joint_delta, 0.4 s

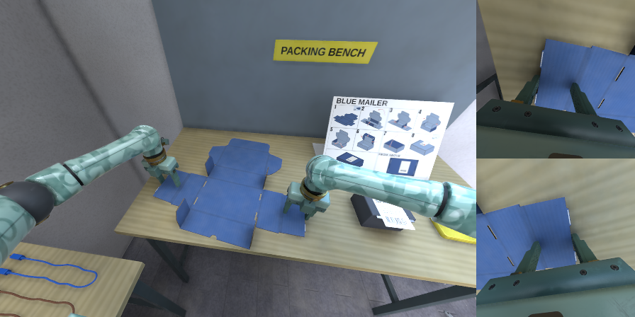R joints 77 34 -94 96 100 -86 95, 467 -129 880, 1 11 -99, -12 -99 -11, 61. L joints 58 47 -58 76 102 -102 48, 523 346 880, 0 -9 -100, -12 -99 9, 61. Torso joints 364. Base. Head 9 43. Camera 139 14 1406, 72 12 -68, 16 -99 0

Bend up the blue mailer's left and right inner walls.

R505534549541528545467464 L519518528512611475496466 B500500500
